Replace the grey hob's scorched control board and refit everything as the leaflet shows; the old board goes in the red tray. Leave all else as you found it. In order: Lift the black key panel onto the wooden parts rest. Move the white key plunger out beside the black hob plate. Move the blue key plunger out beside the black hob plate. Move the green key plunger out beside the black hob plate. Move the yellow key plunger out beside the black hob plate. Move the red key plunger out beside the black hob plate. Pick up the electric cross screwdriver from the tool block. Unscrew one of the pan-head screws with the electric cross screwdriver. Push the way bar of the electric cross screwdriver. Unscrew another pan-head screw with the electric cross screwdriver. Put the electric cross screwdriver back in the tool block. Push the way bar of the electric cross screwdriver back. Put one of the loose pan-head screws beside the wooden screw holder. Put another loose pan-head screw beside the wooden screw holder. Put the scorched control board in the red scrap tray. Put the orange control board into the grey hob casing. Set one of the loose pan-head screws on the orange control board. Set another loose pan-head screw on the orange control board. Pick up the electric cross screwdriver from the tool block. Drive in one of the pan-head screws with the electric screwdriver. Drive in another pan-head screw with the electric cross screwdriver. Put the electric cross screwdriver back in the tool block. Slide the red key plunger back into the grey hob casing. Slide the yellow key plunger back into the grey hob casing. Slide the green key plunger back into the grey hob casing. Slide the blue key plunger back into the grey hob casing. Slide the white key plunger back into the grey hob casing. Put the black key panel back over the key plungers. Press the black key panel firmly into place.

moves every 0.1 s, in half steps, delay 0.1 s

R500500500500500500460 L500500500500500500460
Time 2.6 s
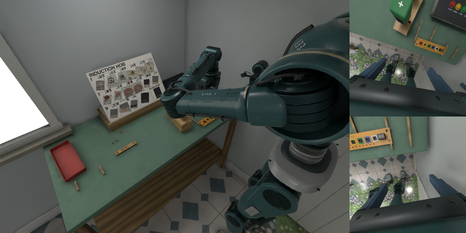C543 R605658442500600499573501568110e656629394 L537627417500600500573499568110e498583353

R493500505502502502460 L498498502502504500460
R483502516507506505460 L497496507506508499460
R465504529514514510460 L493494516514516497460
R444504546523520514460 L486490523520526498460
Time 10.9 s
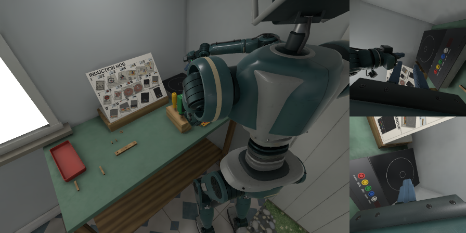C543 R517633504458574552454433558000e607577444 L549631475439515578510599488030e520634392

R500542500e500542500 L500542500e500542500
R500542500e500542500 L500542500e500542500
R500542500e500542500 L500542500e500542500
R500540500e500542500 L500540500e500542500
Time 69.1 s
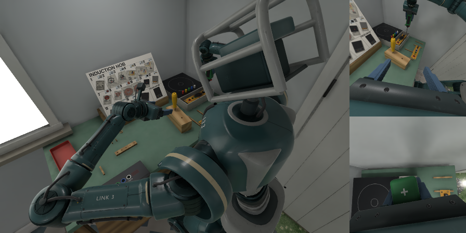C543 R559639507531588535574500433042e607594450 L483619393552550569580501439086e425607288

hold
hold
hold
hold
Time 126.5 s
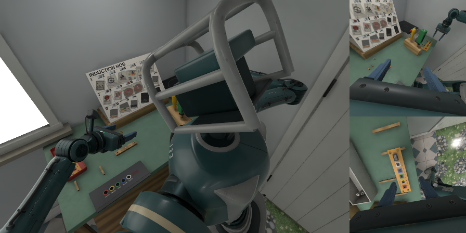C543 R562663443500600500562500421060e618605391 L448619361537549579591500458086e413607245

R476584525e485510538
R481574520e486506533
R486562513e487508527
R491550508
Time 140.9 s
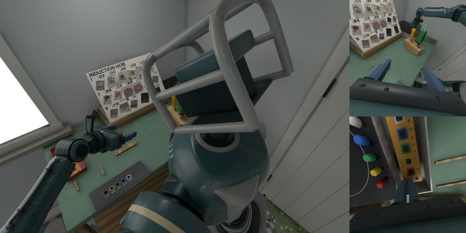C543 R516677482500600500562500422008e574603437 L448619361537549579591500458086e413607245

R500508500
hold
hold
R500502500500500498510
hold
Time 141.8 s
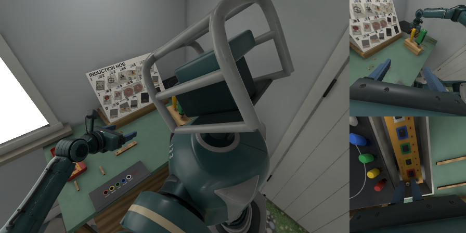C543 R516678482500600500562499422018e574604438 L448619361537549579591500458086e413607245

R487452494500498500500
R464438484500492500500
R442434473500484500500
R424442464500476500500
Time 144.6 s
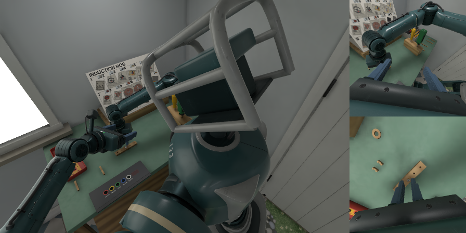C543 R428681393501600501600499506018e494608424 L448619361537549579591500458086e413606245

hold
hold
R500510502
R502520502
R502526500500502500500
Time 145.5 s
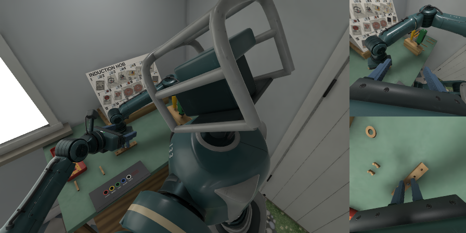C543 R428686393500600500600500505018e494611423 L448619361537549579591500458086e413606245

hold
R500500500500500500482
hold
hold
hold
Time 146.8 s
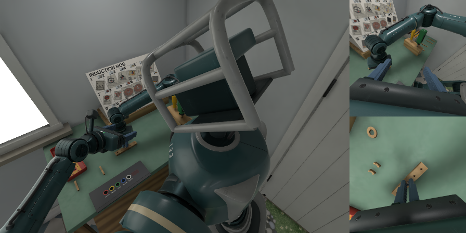C543 R428684393500600501600500505008e495609424 L448619361537549579591500458086e413606245

R527450544498508500500e537464532
R544464571500512498500
R555474587500514498500
R556476591500516500500
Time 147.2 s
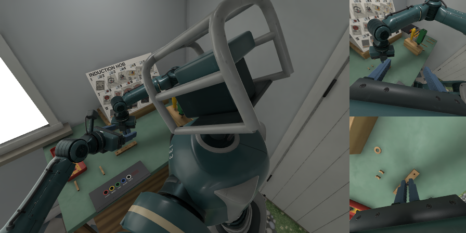C543 R434674403500600500600500500008e503603430 L448619361537549579591500458086e413607245

R554474591500516500500
R554474591500518500500e573482529
R555476593500518498500
R555474593502520498500
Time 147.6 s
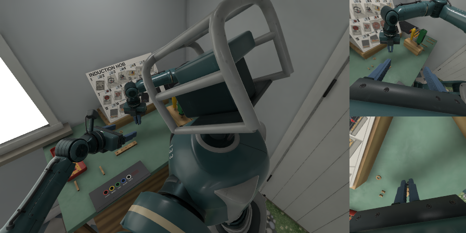C543 R446668423500600500599500488008e519600438 L448619361537549579591500458086e413607245

R554476591502520500500
R554476591500522500500
R556476591500522500500
R560478590500524500500e554492506
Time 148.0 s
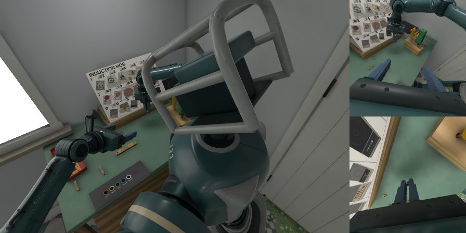C543 R458663443500600500596500472008e533599442 L448619361537549579591500458086e413607245

R562482588500524500500e549488503
R566488587502524500500
R571492584502524498500
R576496579500522498500
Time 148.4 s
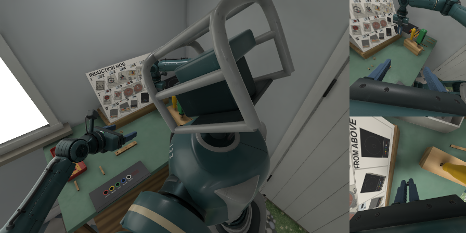C543 R472659463500600500589500455008e545598443 L448619361537549579591500458086e413607245

R580502576500522500500
R581506572502520500500
R571508562502516500500
R555506544500514500500
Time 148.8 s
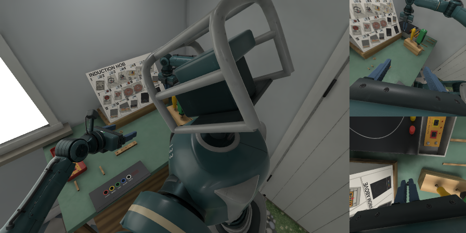C543 R489659480500600500581500441008e555600442 L448619361537549579591500458086e413607245

R534504526
R514502511
hold
hold
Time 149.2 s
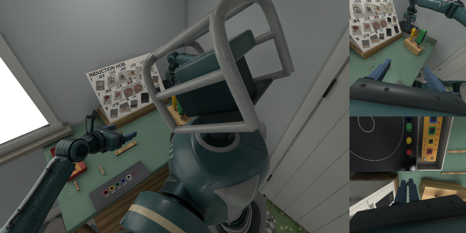C543 R497660486500600500577500436008e558600442 L448619361537549579591500458086e413607245

hold
B500499498
R498500498500502500500 B498493492
R500500500 B495485484
R502502502500500500500 B493478477
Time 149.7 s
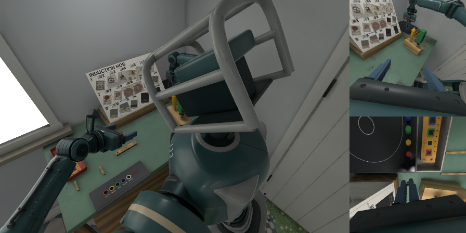C543 R499659487500600500576500435008e560600442 L449619362538549578590500457086e413607247

B491473471
R500500500 B490470467
B489469465
B489469466
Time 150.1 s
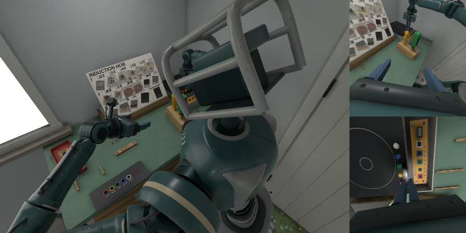C543 R524660497500600500570500429008e580600447 L463619376544549575586500449086e417607264

B490471469
B492476473
B494482479
B496489487
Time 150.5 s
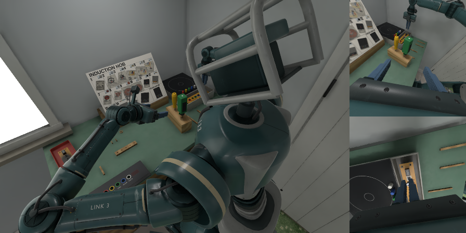C543 R552660505500600500563500423008e604600449 L480619391551550570581500441086e424607284

hold
hold
hold
hold
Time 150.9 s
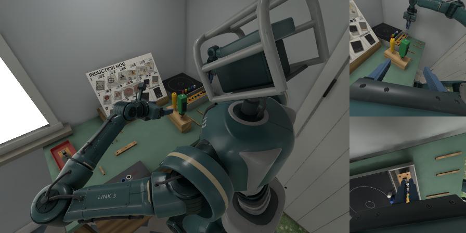C543 R559660506500600500561500421008e609600450 L484619394553550569580500439086e426607288

hold
hold
R500502500
R500512500
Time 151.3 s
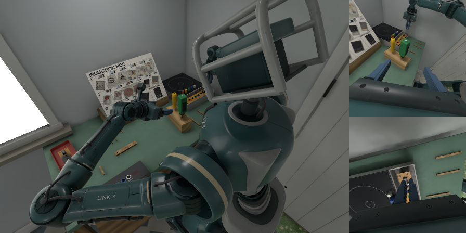C543 R559660506500600500561500421008e609600450 L484619394553549569580500439086e426607288

R500524500
R498540500
R496550501
R498544500
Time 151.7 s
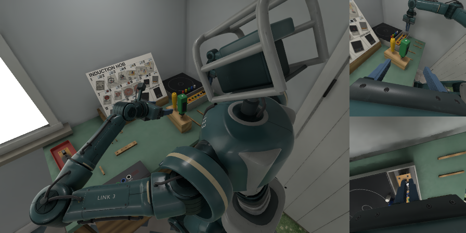C543 R559666506501600500561499421008e608602450 L484619394553549569580500439086e426607288

R498530500
R498516500
hold
hold
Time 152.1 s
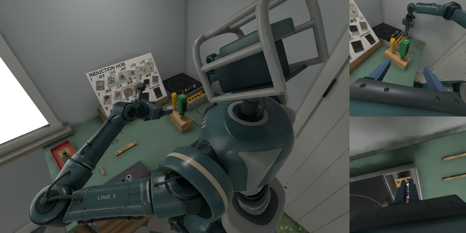C543 R558672506500600500562500421008e607604450 L484619394553549569580500439086e426607288

hold
R500508500
R502518500
R502522500
R500518502
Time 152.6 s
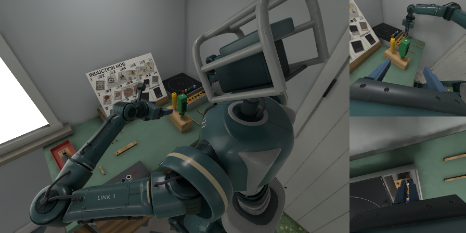C543 R558675506500600500562500421008e607604450 L484619394553549569580500439086e426607288

R498516502
R500514500
hold
hold
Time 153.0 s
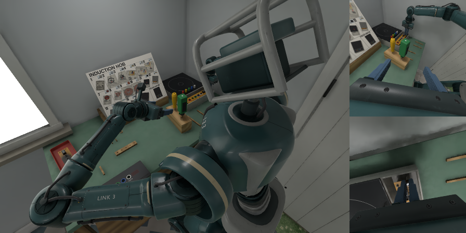C543 R558677506500600500562500421008e606605451 L484619394553549569580500439086e426607288

R502502500
R502492500
R502486502
hold
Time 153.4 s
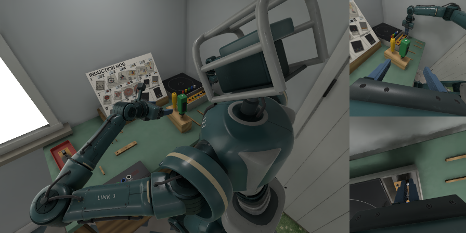C543 R558676506500600500562500421008e607605450 L484619394553549569580500439086e426607288

hold
R500504500
R500512500
R500516500
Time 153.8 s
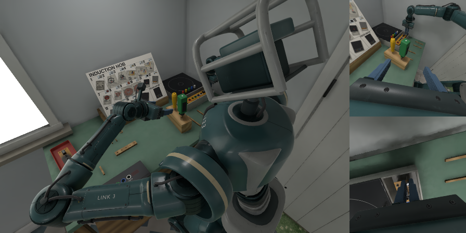C543 R559676506500600500562500421008e607605450 L484619394553549569580500439086e426607288

R500514500
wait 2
R500504500
R498496498
R498494498
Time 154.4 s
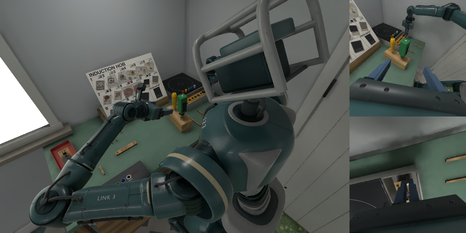C543 R558676506500600500562500421008e606605451 L484619394553549569580500439086e426607288

R498494498
R498500498
R500506500
R500512500
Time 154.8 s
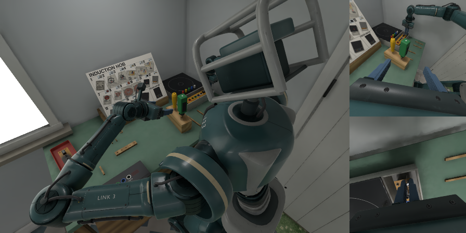C543 R558675506500600500561500421008e607605450 L484619394553549569580500439086e426607288

R500516500
hold
R500504500
hold
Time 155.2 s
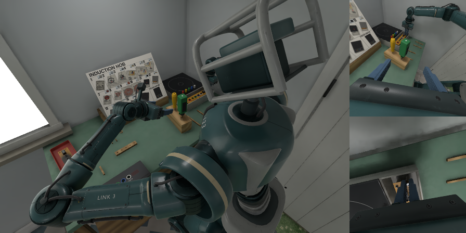C543 R558678506500600500562500421008e606605451 L484619394553549569580500439086e426607288

hold
R500502500500500500518
hold
hold
hold
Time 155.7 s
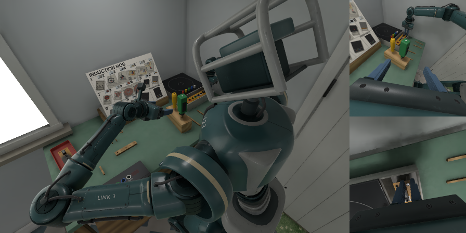C543 R558678506500600500562500421018e606606451 L484619394553549569580500439086e426607288

hold
hold
R500490500
R500472500
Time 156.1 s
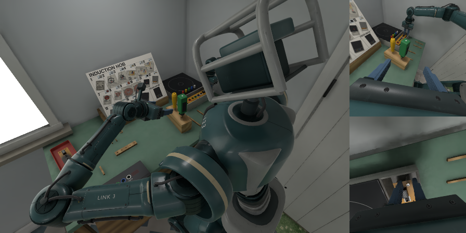C543 R558678506500600500562500421026e606606451 L484619394553549569580500439086e426607288

R500450498500498500500
R497426493502496500500e513476495 Le500500502
R485422474504486497500e517474493
R467432447507472493500
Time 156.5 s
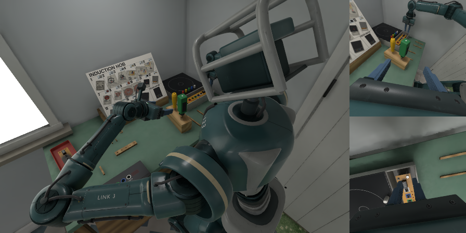C543 R557665505500600501564501423026e608602450 L484619394553550569580500439086e426607288

R454446429508462490500
R450450422511460492500
R450450420511458492500
R452450422511458492500
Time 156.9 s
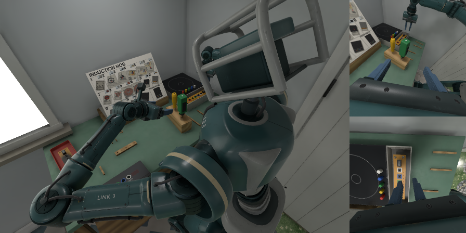C543 R548653489505599510583501444026e611599448 L484619394553549569580500439086e426607288

R450448422511460494500
R450446422511460494500e483476505
R450446422511458496500
R450448420511458496500
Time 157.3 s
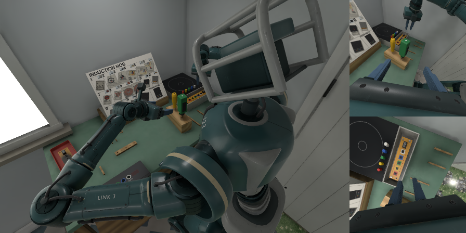C543 R537641472505598521596501472026e609596449 L484619394553549569580500439086e426607288

R450450418514458497500
R450452418514458499500
R447458416514456499500
R445464415513456502500
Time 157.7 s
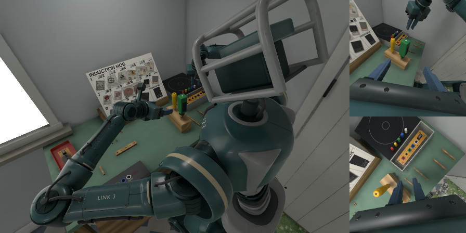C543 R526630454498595532600500504026e602591451 L484619394553549569580500439086e426607288

R442476411513454504500e442468505
R442492411515454505500
R448502420513458504500
R462510440507470503500
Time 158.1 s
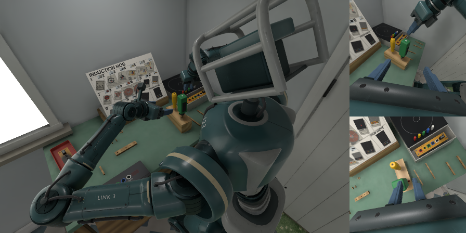C543 R514626435484590540592500538026e589584453 L484619394553549569580500439086e426607288

R477510466503482504500
R489504486
R497500496500498502500
hold
